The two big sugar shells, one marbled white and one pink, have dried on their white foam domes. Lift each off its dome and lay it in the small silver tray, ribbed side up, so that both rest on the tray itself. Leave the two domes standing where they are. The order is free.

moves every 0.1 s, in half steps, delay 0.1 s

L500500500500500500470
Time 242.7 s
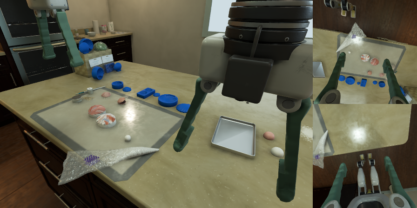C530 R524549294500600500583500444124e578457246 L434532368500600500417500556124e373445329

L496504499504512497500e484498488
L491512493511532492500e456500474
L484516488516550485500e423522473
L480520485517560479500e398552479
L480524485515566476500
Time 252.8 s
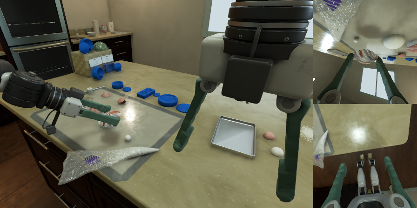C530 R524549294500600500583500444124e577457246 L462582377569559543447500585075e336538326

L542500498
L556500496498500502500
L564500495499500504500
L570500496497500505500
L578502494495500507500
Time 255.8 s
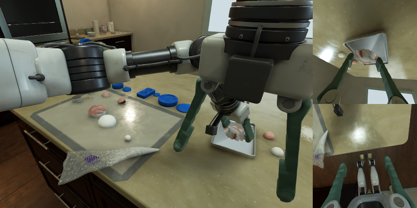C530 R524549293500600500583500444124e578457246 L570595369549582531446500584075e458532344

L500536500
L500526498
L500518500500500500509
hold
hold
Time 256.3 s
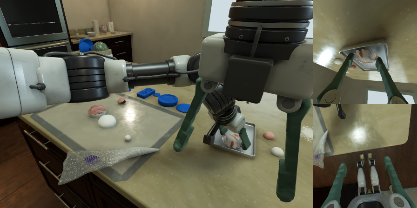C530 R524549294500600500583500444124e578457246 L570602369549582531446500584076e458535343

L500500500
hold
hold
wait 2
L500468500
L498438500500502502500
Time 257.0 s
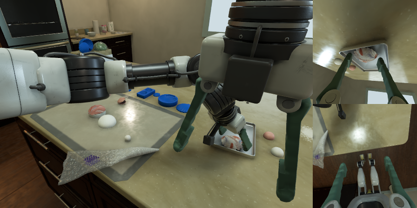C530 R524549294500600500583500444124e578457246 L570601369548582531446500584084e458534344

L482424505495514507500
L465428509492526513500
L438440519491536520500
L417460524490542526510e477424524
L403478530492544527500e473418522
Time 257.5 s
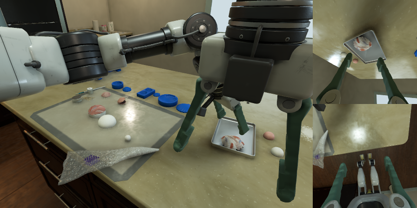C530 R524549293500600500583500444124e578457246 L560583372544588516466500594084e454519349

L398488533494544527500e478416517
L398498533494544527500e489424508
L398502533498544529500e496432499
L398502533502544528500e499436496
L398502535502544528500e504446489
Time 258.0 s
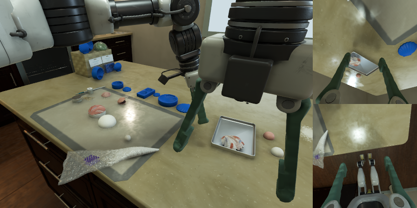C530 R524549294500600500583500444124e577457246 L532581381523597499508499600094e449499352

L398504535504544528500e505464491
L398504535508544527500e495478497
L398502535510544525500
L400504535512544525500
L400508535516544524500
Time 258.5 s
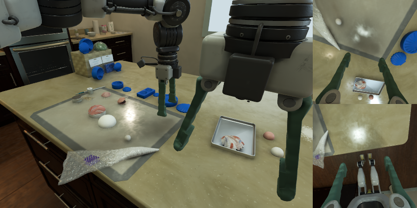C530 R524549294500600500583500444124e578458246 L504582391499600501549500587094e445492353

L400502537517542522500
L400502537517542520500
L400504537519544519500e427478515
L403502539521544517500e421472512
L403502539520544515500e409480512
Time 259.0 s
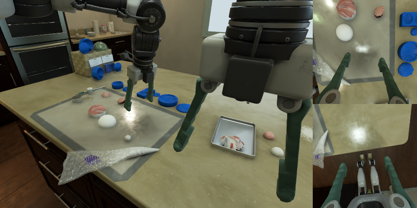C530 R524549294500600500583500444124e578458246 L476583401484596522581500559094e424485358

L403502539522544513500e400486509
L405502540524542511500
L405502538526542508500
L407502538525544506500
L410506536525542504500
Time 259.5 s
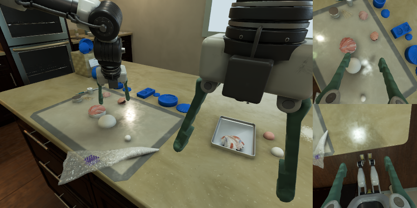C530 R524549294500600500583500444124e578457246 L450584412490586549598500521094e392485358

L418508530523538503500
L435512524518528499500
L452514519512520498500e407546473
L475510512506512499500e443538482
L493506505502504500500e477524493
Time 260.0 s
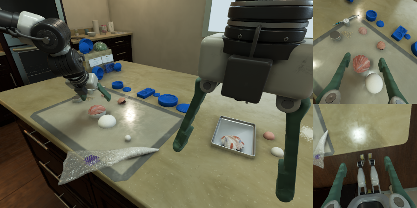C530 R524549293500600500583500444124e578458246 L432586419505577564600500493094e363495351

hold
hold
hold
hold
L502520498e501516504
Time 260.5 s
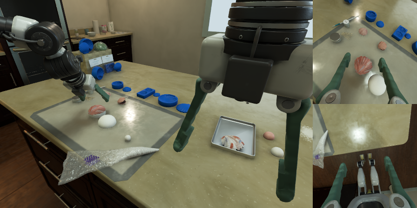C530 R524549294500600500583500444124e578457247 L431587420505577564600500492094e362496351

L504540497e501532506
L502548498500502500500e502528502
L502544500e503520504
L502536500e503520504
L500524500e502518500
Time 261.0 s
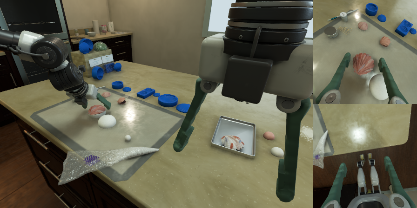C530 R524549294500600500583500444124e578457246 L432598419506577564600500491094e363503352

L500512498
L500502500
hold
L500500500500500500480
hold
